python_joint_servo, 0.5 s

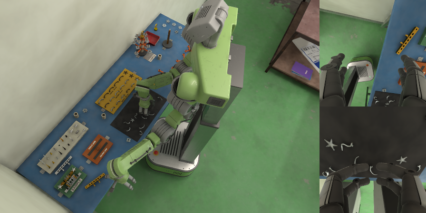R joints -46 -29 51 83 134 143 -82, 259 48 34, -18 5 -98, -26 -97 0, 14, tips 18 -15 131, 18 15 131, -18 15 131, -18 -14 131. L joints 57 -21 79 53 123 144 -124, 297 533 129, 0 0 -100, 98 -18 0, 126, tips 18 74 147, 18 -74 147, -18 -74 147, -18 74 147. Torso joints 740. Base. Camera 150 791 1505, 2 -47 -88, -97 -21 9
right.servo_j([-0.809, -0.499, 0.896, 1.446, 2.337, 2.491, -1.426])
right.gripper.move(0.014)
right.move_thumb(0.018, -0.015, 0.131)
right.move_index(0.018, 0.015, 0.131)
right.move_middle(-0.018, 0.015, 0.131)
right.move_ring(-0.018, -0.014, 0.131)
left.servo_j([0.996, -0.373, 1.375, 0.933, 2.150, 2.510, -2.165])
left.gripper.move(0.126)
left.move_thumb(0.018, 0.074, 0.147)
left.move_index(0.018, -0.074, 0.147)
left.move_middle(-0.018, -0.074, 0.147)
left.move_ring(-0.018, 0.074, 0.147)
torso.move(0.740)
base.move(0.000, 0.000, 0.000)

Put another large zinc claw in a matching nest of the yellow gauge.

right.servo_j([-0.949, -0.540, 0.933, 1.421, 2.323, 2.498, -1.589])
left.servo_j([0.997, -0.373, 1.375, 0.934, 2.151, 2.510, -2.165])
